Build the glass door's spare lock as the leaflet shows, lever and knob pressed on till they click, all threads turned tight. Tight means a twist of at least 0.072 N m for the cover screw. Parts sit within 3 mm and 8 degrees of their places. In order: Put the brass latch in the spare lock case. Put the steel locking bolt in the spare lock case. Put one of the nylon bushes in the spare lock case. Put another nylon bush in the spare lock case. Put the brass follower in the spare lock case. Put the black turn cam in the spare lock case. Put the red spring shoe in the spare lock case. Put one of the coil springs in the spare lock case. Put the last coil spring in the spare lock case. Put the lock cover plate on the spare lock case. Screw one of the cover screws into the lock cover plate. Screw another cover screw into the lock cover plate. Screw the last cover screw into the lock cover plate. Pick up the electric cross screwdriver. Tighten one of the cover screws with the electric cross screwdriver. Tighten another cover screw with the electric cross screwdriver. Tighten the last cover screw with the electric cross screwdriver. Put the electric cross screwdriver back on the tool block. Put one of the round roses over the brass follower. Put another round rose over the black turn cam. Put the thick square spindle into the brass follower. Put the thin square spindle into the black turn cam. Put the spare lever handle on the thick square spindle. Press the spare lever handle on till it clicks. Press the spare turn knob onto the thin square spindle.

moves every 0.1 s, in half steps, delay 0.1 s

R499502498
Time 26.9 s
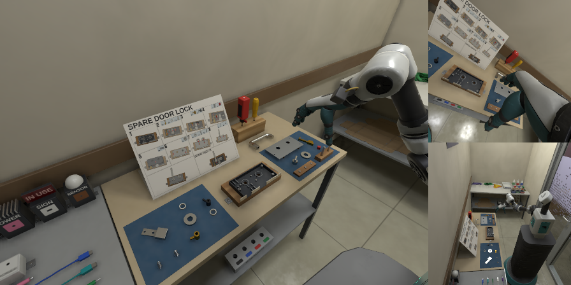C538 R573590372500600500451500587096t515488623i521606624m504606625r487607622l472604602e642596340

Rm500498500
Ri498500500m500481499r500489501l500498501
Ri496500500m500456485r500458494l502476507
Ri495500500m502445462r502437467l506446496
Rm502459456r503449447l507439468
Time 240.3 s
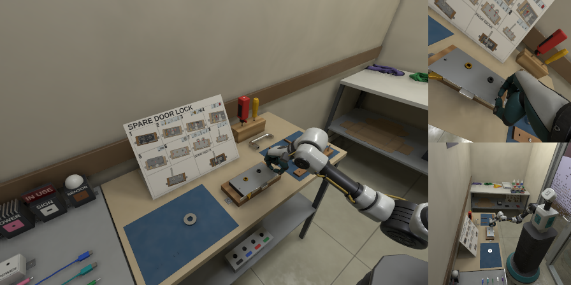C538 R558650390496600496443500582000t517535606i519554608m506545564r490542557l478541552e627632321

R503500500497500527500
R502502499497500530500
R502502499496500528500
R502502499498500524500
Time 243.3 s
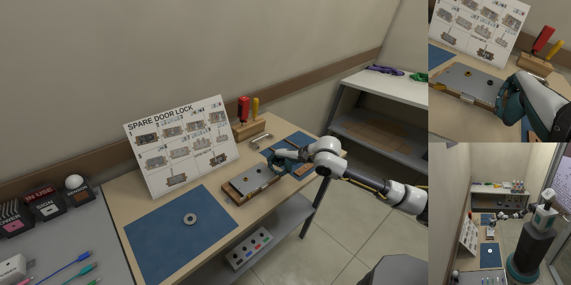C538 R557652390464593492445486582000t517535606i519554608m506545564r490542557l478541552e650625323

hold
R499504498
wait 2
R499502498
hold
R499504498
hold
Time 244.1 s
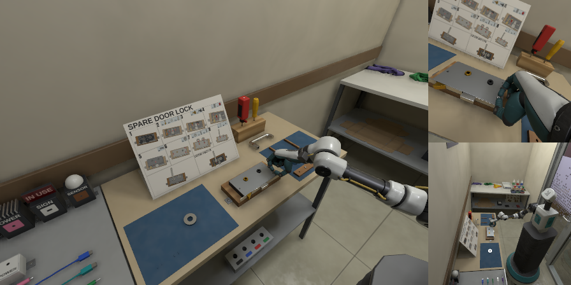C538 R557652390464593492445486582000t517535606i519554608m506545564r490542557l478541552e649625323

R499502498
hold
hold
hold
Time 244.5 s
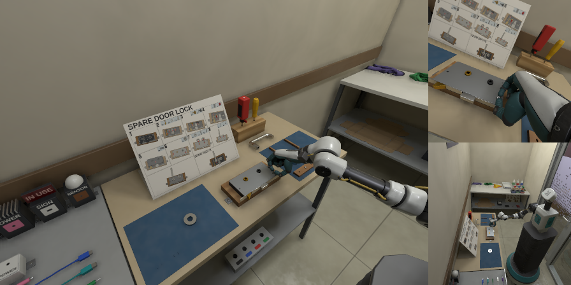C538 R557652390464593492445486582000t517535606i519554608m506545564r490542557l478541552e649625323

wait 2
R499500498
R499496498
R500492500
hold
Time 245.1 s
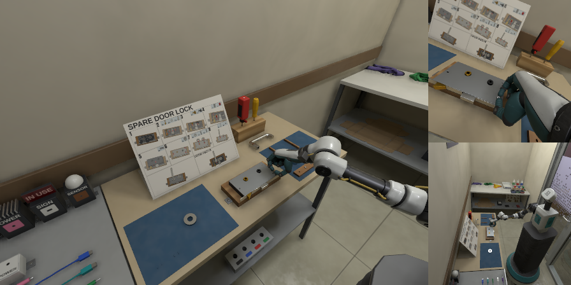C538 R557651390464593492445486582000t517535606i519554608m506545564r490542557l478541552e649625323

R498498501
R498502501
hold
hold
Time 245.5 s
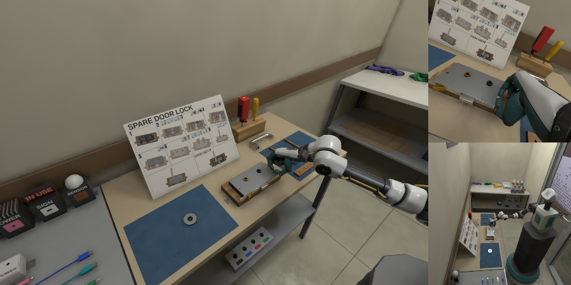C538 R557651391464593492445486582000t517535606i519554608m506545564r490542557l478541552e650624324

hold
R500504497
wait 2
R497502500
hold
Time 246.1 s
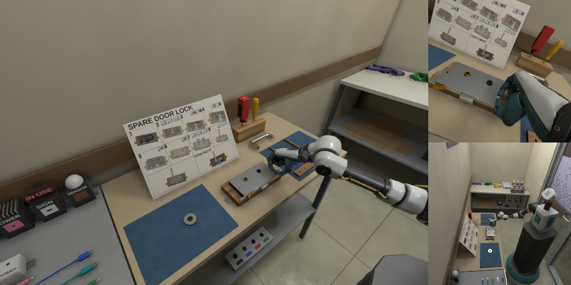C538 R558651391464593492445486582000t517535606i519554608m506545564r490542557l478541552e650624324

R499502498
R500504497
hold
hold
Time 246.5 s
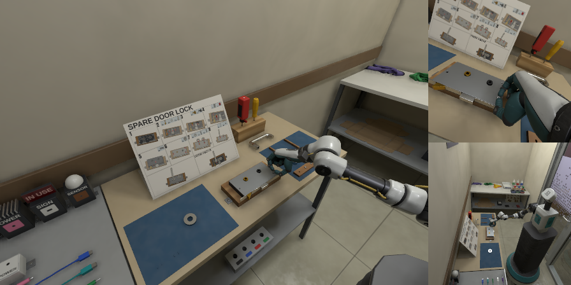C538 R557651391464593492445486582000t517535606i519554608m506545564r490542557l478541552e650624323

hold
R499500498
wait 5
R497498500
R497496500
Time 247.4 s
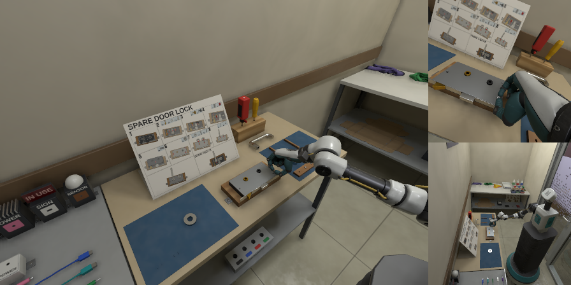C538 R557651391464593492445486582000t517535606i519554608m506545564r490542557l478541552e650624324

R497496500
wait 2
R499502498
hold
R499504498
hold
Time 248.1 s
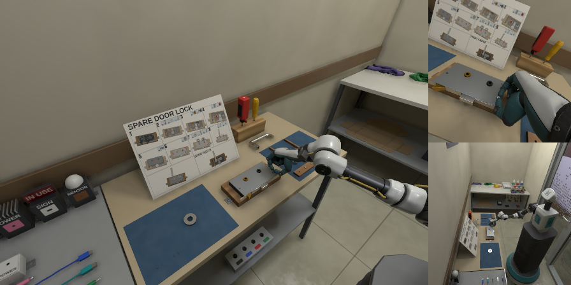C538 R557651391464593492445486582000t517535606i519554608m506545564r490542557l478541552e649624324

R499504498
hold
hold
R499502498
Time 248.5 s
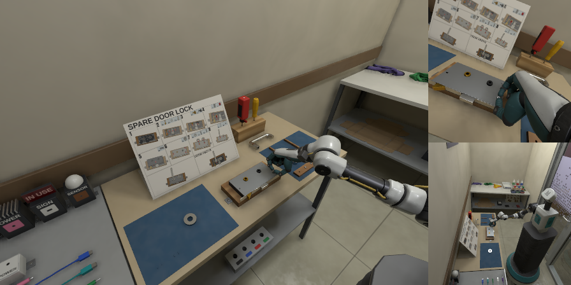C538 R557651391464593492445486582000t517535606i519554608m506545564r490542557l478541552e649625324

R499504498
hold
R499502498t501504499
hold
hold
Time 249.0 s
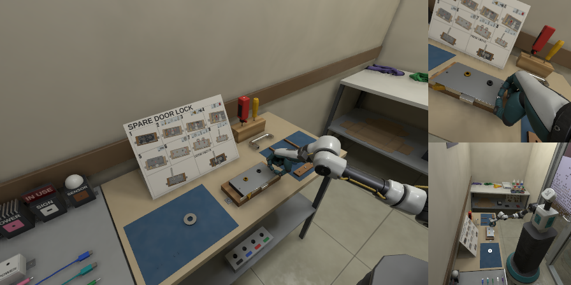C538 R557651391464593492445486582000t517535607i519554608m506545564r490542557l478541552e649625323

hold
hold
hold
hold
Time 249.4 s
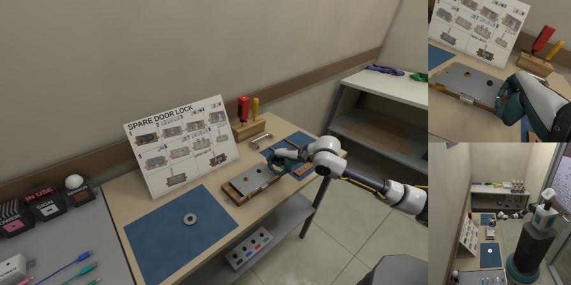C538 R557651391464593492445486582000t518535607i519553607m506545564r490542557l478541552e649625323

R499500498
R499498498
R499496498
R499496498
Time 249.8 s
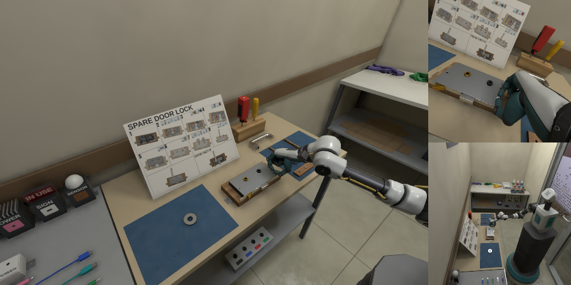C538 R557651391464593492445486582000t518535607i519553607m506545564r490542557l478541552e649625324

R500498500490500497500
R498500501481500491500t501505497
R498500501476500488500
R498502501476500488500
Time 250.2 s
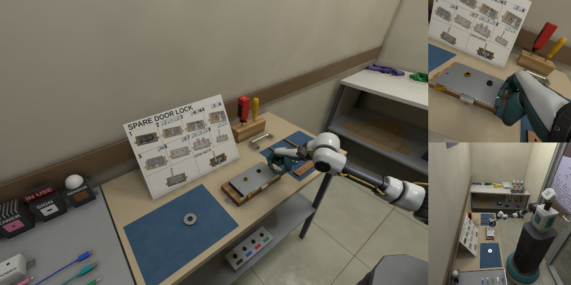C538 R557651391467593486445493583000t518535607i519553607m506545564r490542557l478541552e648623326

R500500500484500492500
hold
hold
hold
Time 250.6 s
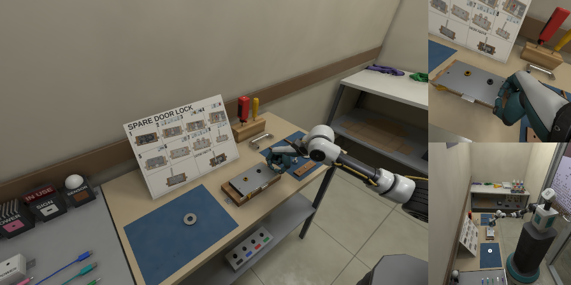C538 R558651391472593475445506583000t518535607i519553607m506545564r490542557l478541552e644623330

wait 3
R499502498
R499504498
hold
hold
R499502498
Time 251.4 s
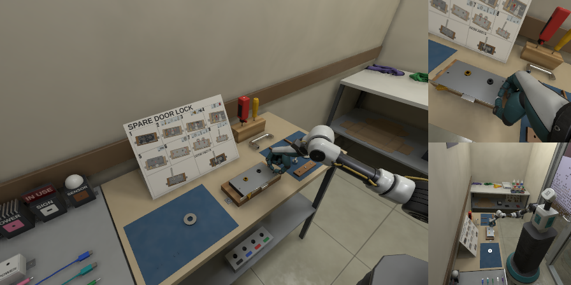C538 R557651390472593475445506583000t518535607i519553607m506545564r490542557l478541552e644623329

hold
R499504498t500506497i501497499
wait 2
R500502497
hold
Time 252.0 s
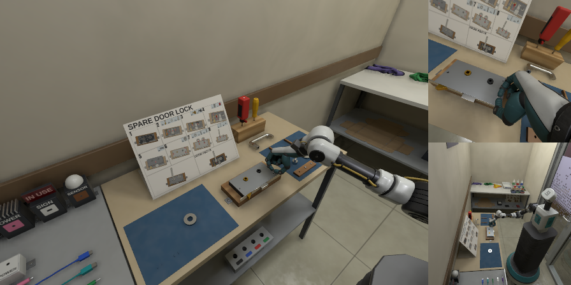C538 R557651391472593475445506583000t518535607i519554608m506545564r490542557l478541552e644623329

R499504498
hold
R499502498
hold
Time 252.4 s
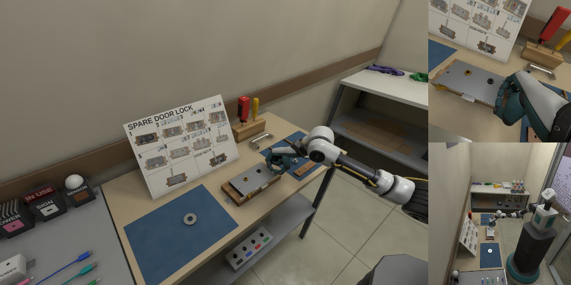C538 R557651390472593475445505583000t518536607i520554608m506545564r490542557l478541552e644623329

hold
hold
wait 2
R499500498
R499498498
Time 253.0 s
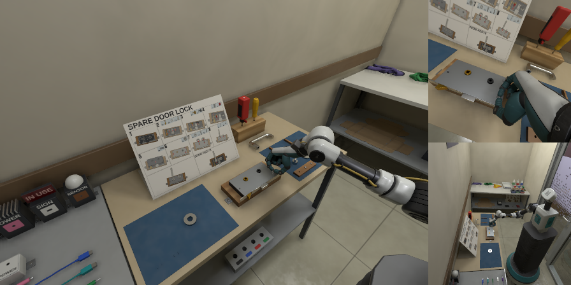C538 R558651390472593475445506583000t518536607i520554608m506545564r490542557l478541552e644623329

R499496498
R499494498
R499496498507498492500
R499496498514498485500
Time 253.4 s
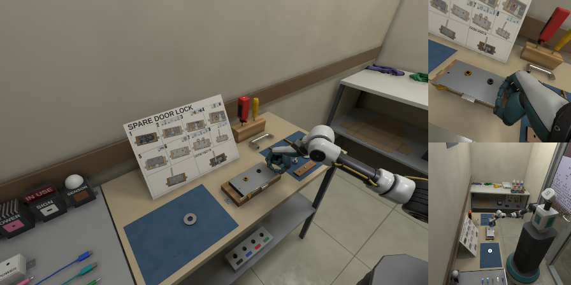C538 R558650391474594477444505583000t517536607i520554608m506545564r490542557l478541552e643623329

R496498498519496481500
R496498498520496480500
R496500498520496480500
R498500497519498481500
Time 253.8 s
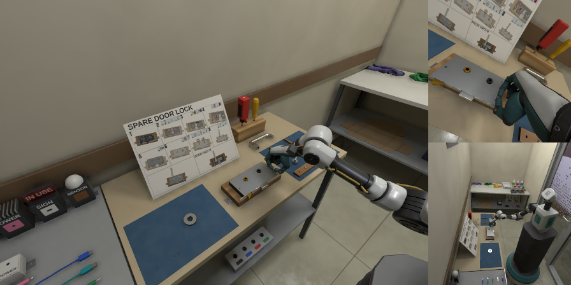C538 R558650391485598488443502582000t517536607i520554608m506545564r490542557l478541552e637627326

R498500497513498488500
hold
hold
hold
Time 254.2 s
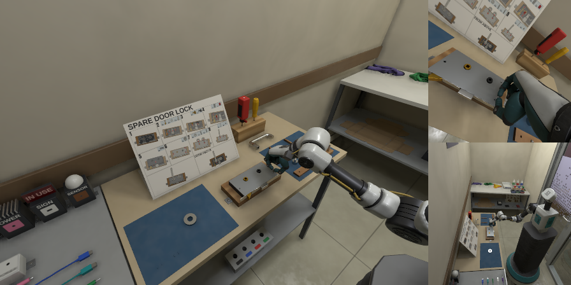C538 R558650391492600495442500582000t517536607i520554608m506545564r490542557l478541552e631630322

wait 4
R499502498
R499504498
hold
R499504498
R499504498
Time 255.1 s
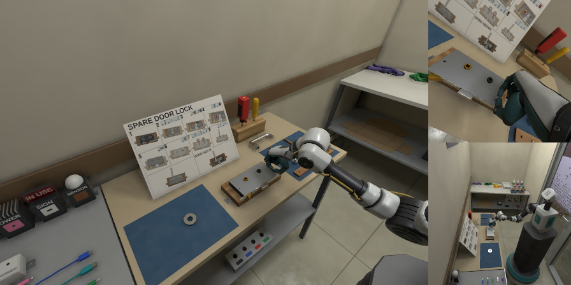C538 R558650391492600495442500582000t517536607i520554608m506545564r490542557l478541552e631630322

R499504498
hold
hold
R499502498
hold
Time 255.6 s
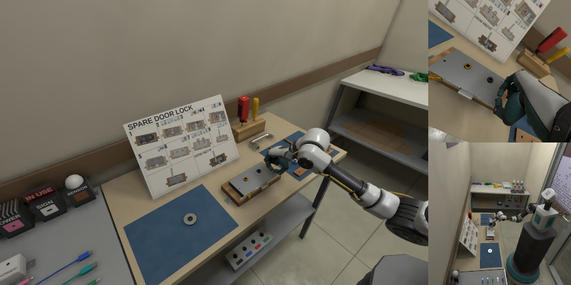C538 R558651391492600495442500582000t517536607i520554608m506545564r490542557l478541552e631630322

R499502498
hold
R499502498
hold
hold
R499502498
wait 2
R500502497
hold
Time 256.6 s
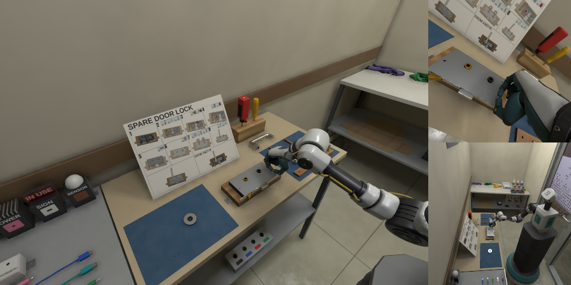C538 R558651391492600495442500582000t517536607i520554608m506545564r490542557l478541552e631631322

R499504498
hold
hold
Rt502505498i500496497
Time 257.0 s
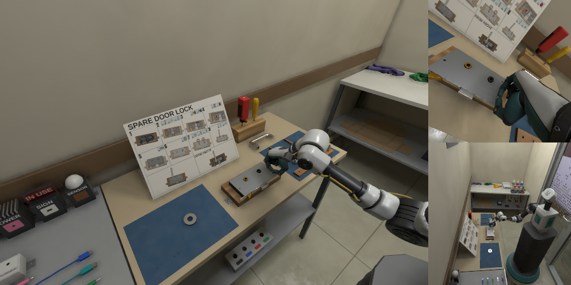C538 R558652391492600495442500582000t517536607i520554608m506545564r490542557l478541552e631631322

hold
hold
R499502498
hold
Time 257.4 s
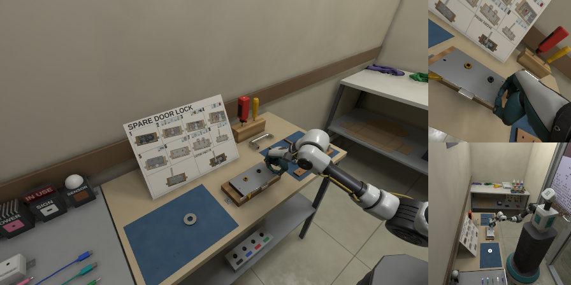C538 R558652391492600495442500582000t519536607i519554608m506545564r490542557l478541552e631631322

hold
hold
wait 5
R502500499
hold
